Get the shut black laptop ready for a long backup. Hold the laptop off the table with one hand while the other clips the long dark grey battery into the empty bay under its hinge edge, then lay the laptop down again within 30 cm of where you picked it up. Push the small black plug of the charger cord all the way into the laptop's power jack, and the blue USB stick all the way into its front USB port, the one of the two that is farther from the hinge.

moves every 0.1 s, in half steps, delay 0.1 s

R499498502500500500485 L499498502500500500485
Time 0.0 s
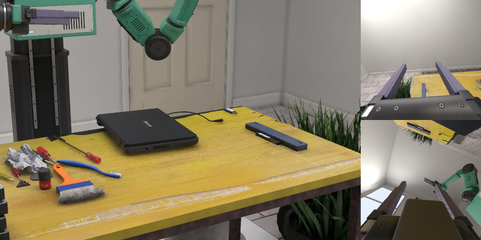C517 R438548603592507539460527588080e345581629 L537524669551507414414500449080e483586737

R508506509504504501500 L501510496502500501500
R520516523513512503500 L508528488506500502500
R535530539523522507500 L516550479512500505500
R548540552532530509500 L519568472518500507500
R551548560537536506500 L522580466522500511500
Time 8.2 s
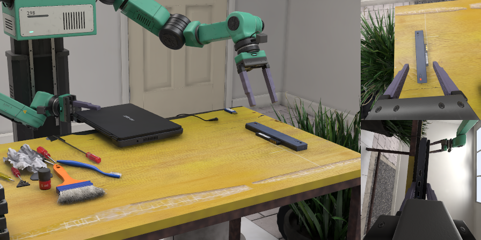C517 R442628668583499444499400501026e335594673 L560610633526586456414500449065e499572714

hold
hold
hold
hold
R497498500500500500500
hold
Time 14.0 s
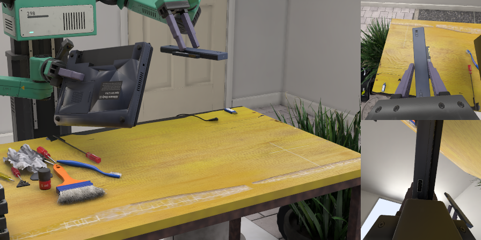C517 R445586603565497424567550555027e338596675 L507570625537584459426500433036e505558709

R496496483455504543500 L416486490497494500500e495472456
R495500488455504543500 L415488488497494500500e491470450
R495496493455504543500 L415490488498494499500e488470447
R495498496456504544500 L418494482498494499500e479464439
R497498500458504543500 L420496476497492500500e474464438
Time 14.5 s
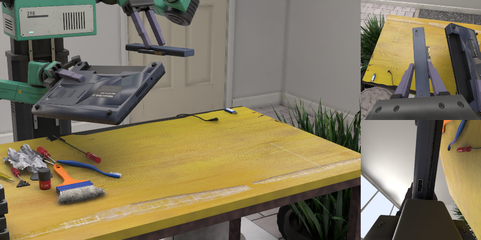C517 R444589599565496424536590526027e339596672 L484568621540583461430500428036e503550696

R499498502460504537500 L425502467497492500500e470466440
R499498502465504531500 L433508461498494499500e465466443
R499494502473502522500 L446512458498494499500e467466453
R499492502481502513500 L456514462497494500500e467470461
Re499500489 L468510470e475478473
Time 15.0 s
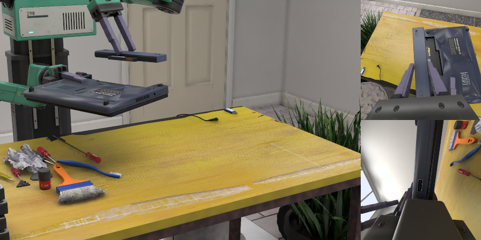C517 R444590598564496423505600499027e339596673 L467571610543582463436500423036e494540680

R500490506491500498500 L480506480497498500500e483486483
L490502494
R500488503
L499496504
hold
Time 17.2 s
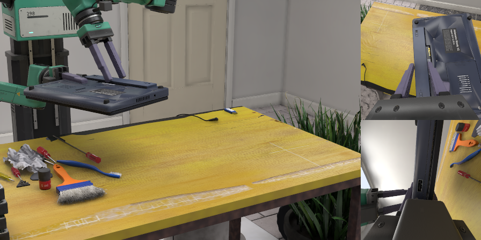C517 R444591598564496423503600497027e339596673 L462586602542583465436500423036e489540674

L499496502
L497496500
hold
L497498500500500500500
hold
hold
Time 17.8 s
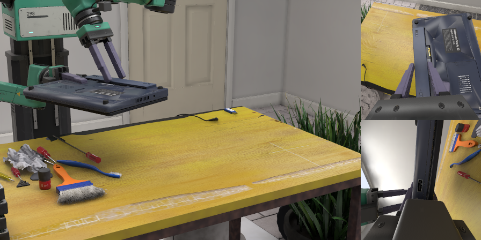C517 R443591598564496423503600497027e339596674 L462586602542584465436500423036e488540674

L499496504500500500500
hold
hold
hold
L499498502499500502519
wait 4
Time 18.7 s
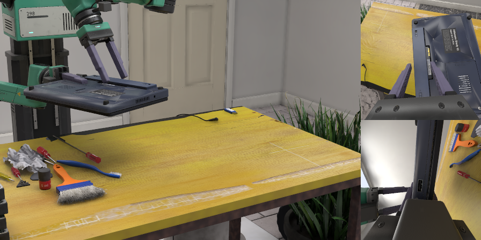C517 R444591598564496423502600497027e339596674 L462586602542584465436501423051e488540674

hold
L500496506
L502484510493502508500
L507468517487506518500
L514472520479512530500
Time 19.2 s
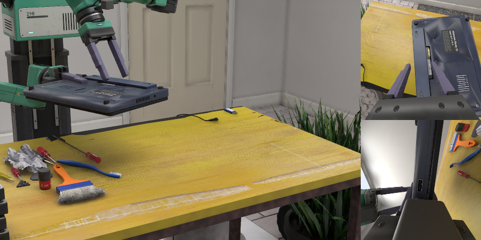C517 R443591598564496423503600497027e339596673 L463584602538584462435495424055e490540675

L521486521472518542500
R502488504 L525498519467520551500
L524502518464520554500
L521504518464520554500
L518504516464522554500
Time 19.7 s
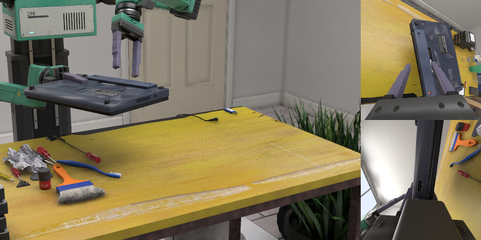C517 R444591598564496423502600497027e339596673 L469582607495577436436448443055e506548703

L511504512463522555500
L508506507463520555500
L506514500463518555500
L501522493461518554500
L492524488461516554500
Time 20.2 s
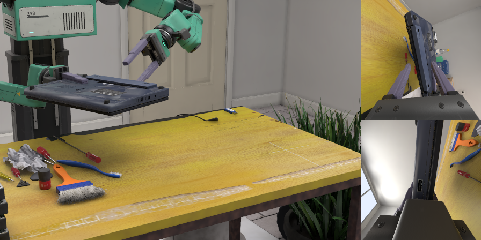C517 R444591598564496423502600497027e339596673 L471584609454543422461412474055e505559728

L483524486464516551500
L468516475473512537500
L455508461483506522500
L456500459
L467498468499500502500
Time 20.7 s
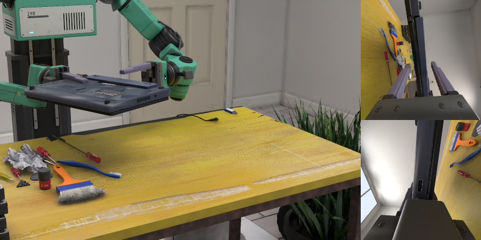C517 R444591598564496423503600497027e339596673 L465590601436500423497400503055e490582720

L480498483500500500500
hold
hold
L497496503500500500460
L497496503500500500460
L497498503500500500460
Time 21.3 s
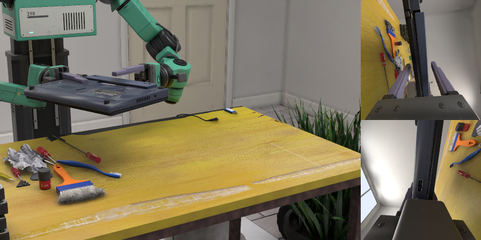C517 R444591598564496423503600497027e339596673 L462590597436499423497400503055e488584715

L499496504500500500468
hold
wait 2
L497496503
hold
hold
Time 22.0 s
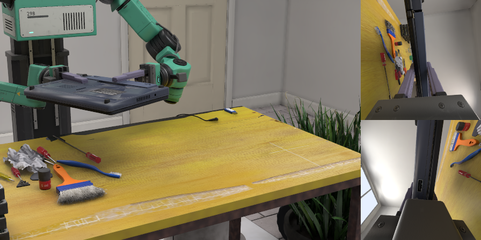C517 R444591598564495423503600497027e339596673 L462590597436500423497400503029e488584715

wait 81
L497496503500500500527
hold
hold
hold
hold
hold
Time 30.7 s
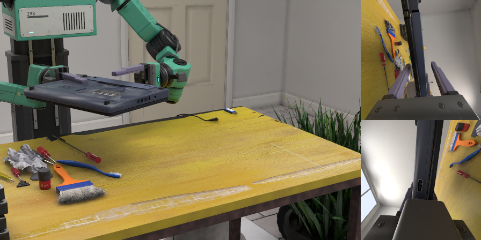C517 R444591598564496423502600497027e339596673 L462590597436500423497400503056e489584715

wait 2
L502496510
L514496523
L531498540
L547498559503500497500
R499488504497500492500 L560504568511498491500
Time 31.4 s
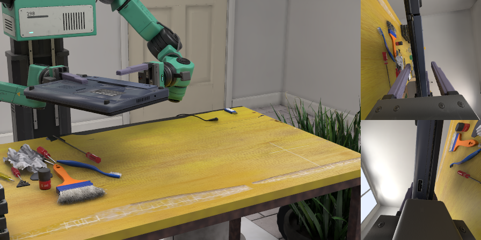C517 R444591598564496423503600497027e339596673 L464590600436500423497400503056e490583719

R499486504503498484500 L568514562528494480500
R500482503511498475500 L573524553544488467500
R499480502519496466500 L572530552551486462500
R497480503525496459500 L571532556553484464500
R498480506531494452500 L569532560551480465500
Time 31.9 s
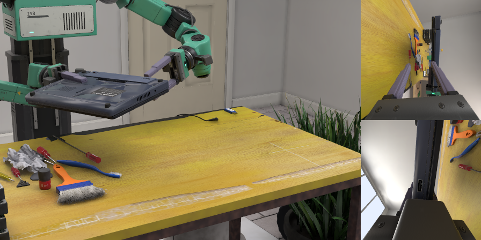C517 R444590598565496424514599507027e339596673 L482594616444531423480405477056e502565734

R499478507533494449500 L570534566550478464500
R499478510533494449500 L569538573549476465500
R498478511535496451500 L568538577550472467500
R498480517535494451500 L565538580549470465500
R500478521533494449500 L561538579547470461500
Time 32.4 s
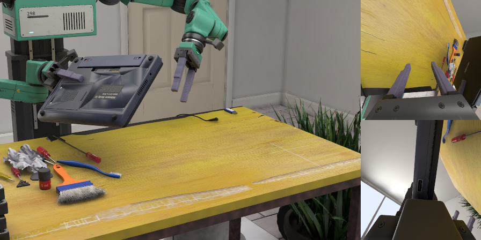C517 R444588600567497426553572545027e337596673 L503605635480580444463441428056e506547740

R500480524533494449500 L552534574545470460500
R498482527536494449500 L546530569544470461500
R498484530536492452500 L537524564540470463500
R499486531536492452500 L528518556534474466500
R500488534538494451500 L520514547522484477500
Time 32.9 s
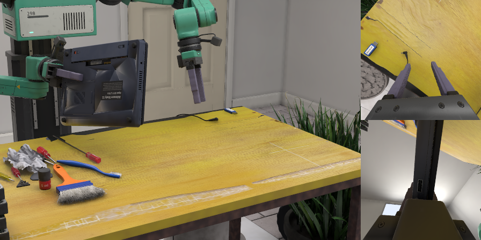C517 R444586607569497428571521567027e334594674 L518615655522596481475487404056e507546738

R500492534538494453500 L514512536512492489500
R500496537538492453500 L504508522505498497500
R500498540539492452500
R498502538541492453500
R500508540539492455500
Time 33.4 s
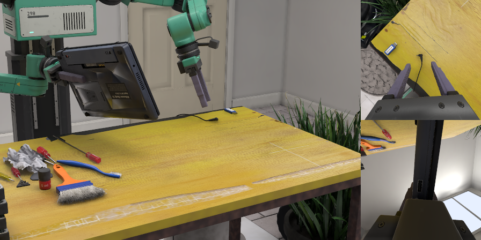C517 R444587615572498430566469569027e331592675 L522618662534594494483500402056e507547737

R499514541539492455500
R500522545539492455500
R499532550541490456500
R501542554542490454500
R500554558541490456500
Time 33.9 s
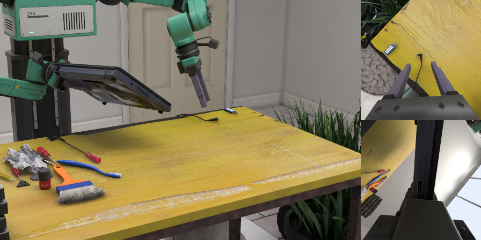C517 R444594628576498435536418544027e327590672 L522618662534594494482500402056e507547737

R499562560540490458500
R499566560538488462500
R500566555532490469500
R499562547520492480500
R500554537511494491500
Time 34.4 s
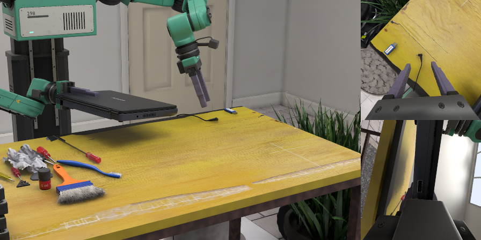C517 R444613644580498441503400508027e329591668 L522618662534594494482500402056e507547737

R497544524504496495500
R497534513500500494500
R498524506498500493500
R499516502
hold
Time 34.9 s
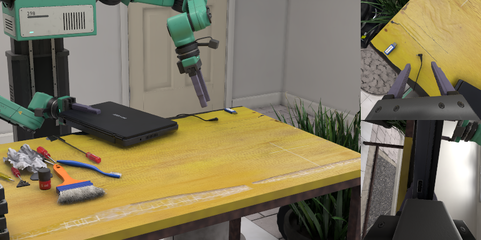C517 R444626650582501443501400500027e333593668 L522618662534594494482500402056e507547736

hold
hold
hold
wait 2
L496496499
hold
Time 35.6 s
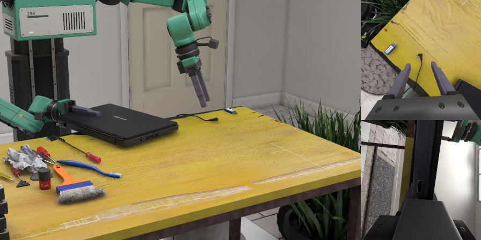C517 R444627650582499443499400501027e334594668 L522618662534594494482500402056e507548736

L498498499
hold
hold
L502510501500500500469
L507524501
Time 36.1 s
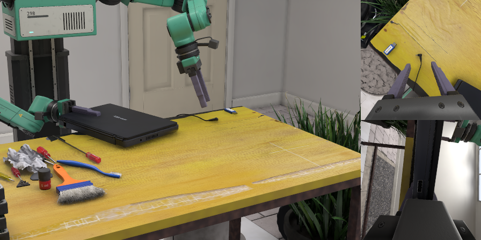C517 R444627650582499443499400501027e334594668 L522618662534594494482500402056e507548736

L511532499
L511530499
L508526499
L506522500
L506520500
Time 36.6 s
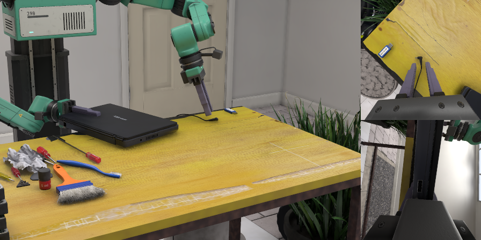C517 R444627650582499443499400501027e333594667 L525626661533594494482500402025e507550735

L504516501501500498500
L500508500
hold
L499498502
hold
L499498502498500499497
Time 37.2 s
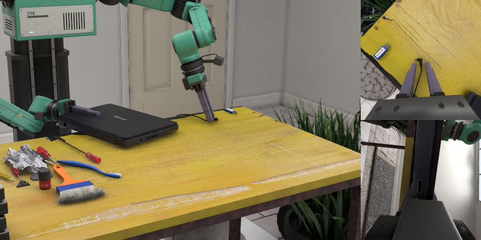C517 R444627650582499443499400501027e334594668 L526630661534594495482501402025e506552733

hold
hold
L497496500500500500497
hold
L500496500500500500497
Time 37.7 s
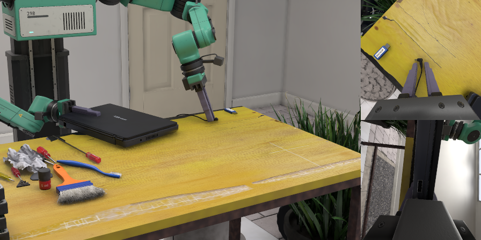C517 R444627650582499443499400501027e334594668 L526630661534594494482500402019e506552734

L499498502
L497498500500500500497
hold
L499496502500500500497
hold
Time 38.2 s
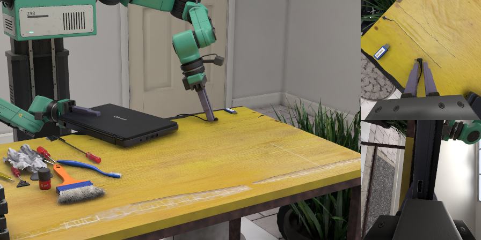C517 R444627650582499443499400501027e334594668 L526630661534594494482500402013e506552734

L499498502500500500497
hold
hold
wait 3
L497500500500500506500
L497500500502500510500
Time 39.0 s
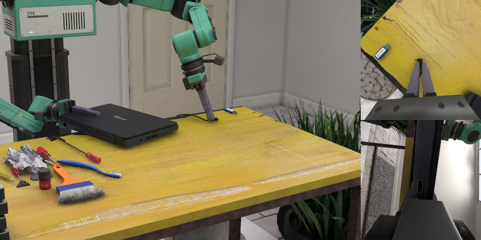C517 R444627650582499443499400501027e334594667 L526629661534594495482501402006e506552734

L497500500501500517500
L497502500502500523500
L499502502505500525500
L499504502505500525500
L499504502504500522500
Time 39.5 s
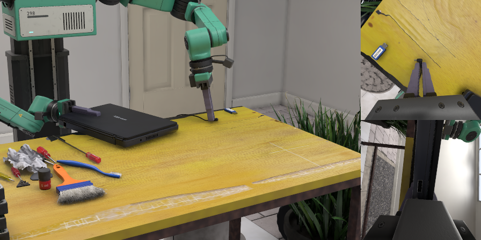C517 R444627650582499443499400501027e334594667 L526630661517598497482500402006e507553732

L497502503504500520500
L497502503504500514500
L497502503502500507500
L497502503500500503500
hold
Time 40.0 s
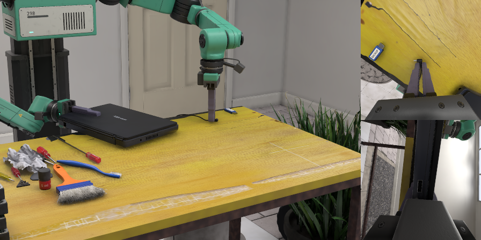C517 R444627650582499443499400501027e333594667 L526630661501600500482500402006e507555729

hold
hold
L497498503
L497480503
L496458499
L486440483500494503500
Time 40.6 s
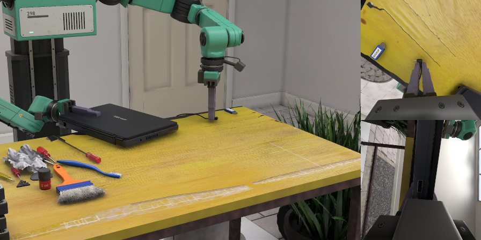C517 R444627650582499443499400501027e333594668 L526628661500600499482500402006e507554729

L475434465500484506500
L462448440502474510500
L449468421504466511500
L441482412502464513500
L440488411502464513500
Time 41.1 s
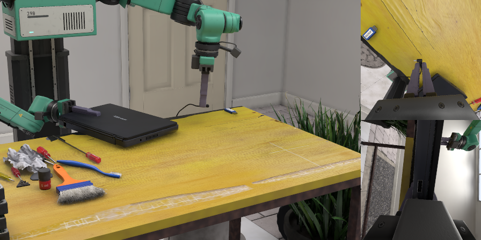C517 R444627650582499443499400501027e334594668 L517615646493600500503500400006e507555719

L440496414501462514500
L438504412499462513500
L439512415498464511500
L439520415497464513500
L439522415495464512500
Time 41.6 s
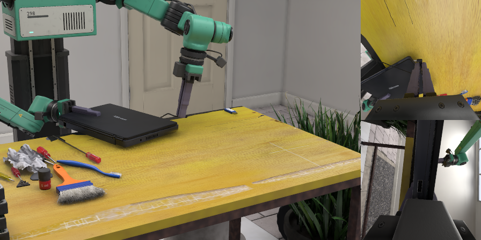C517 R444627650582499443499400501027e333594668 L503616624481598497534504406006e501559697

L437522417495464512500
L437524427495462512500
L436526439494462510500
L445522460494468510500
L459516477493476508500
